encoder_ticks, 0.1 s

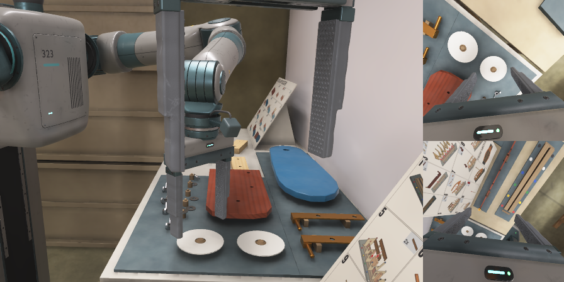R joints 111 57 -93 83 -81 106 -94, 619 -473 283, 0 0 -100, -86 -50 0, 128. L joints 97 -8 -104 86 98 -75 57, 509 -185 58, 0 0 -100, -58 -81 0, 100. Torso joints 643. Base. Camera 636 -765 360, -18 95 -24, 98 19 2
3315,2702,992,2988,1131,3257,979,128,3157,1952,864,3029,3166,1190,2697,100,643,0,0,2048

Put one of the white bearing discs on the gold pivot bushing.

3315,2702,992,2988,1131,3257,978,128,3153,1953,860,3029,3162,1194,2696,100,643,0,0,2048
